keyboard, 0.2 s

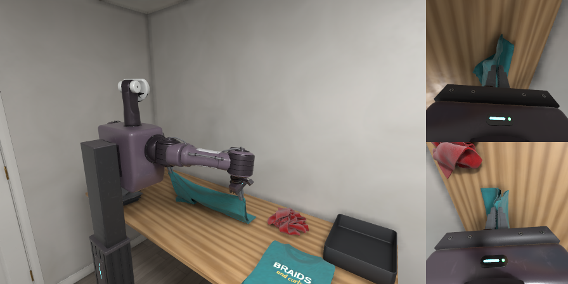R 154 590 1106, 22 95 24, -62 32 -71, 3. L -307 590 1505, 21 95 24, 62 -32 71, 5. Base. Camera 779, 0 24 97, 100 0 0

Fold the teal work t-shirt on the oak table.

R> a9 f13 s10 i1 l1 x3 L> a9 f14 s10 i1 l1 z2
